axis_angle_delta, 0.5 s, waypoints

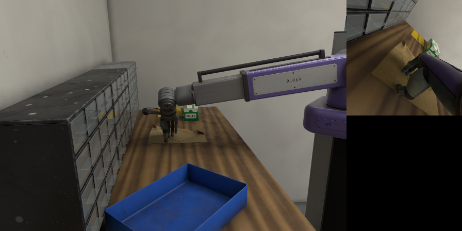R 327 -604 16, -3 -2 -100, -73 -69 4, 37, tips 16 23 121, 21 75 123, 4 75 123, -12 76 119, -27 77 107. Camera 1093 163 423, -70 -66 -28, -68 73 -3

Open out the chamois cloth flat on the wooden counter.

position: 1.1 3.4 -0.1; rotation: -0.01 -0.01 1.00 7.7; gripper: 4.3; thumb: -0.1 -0.6 0.2; index: 0.0 0.0 0.0; middle: 0.0 0.0 0.0; ring: 0.0 0.0 0.0; little: 0.0 0.0 0.0
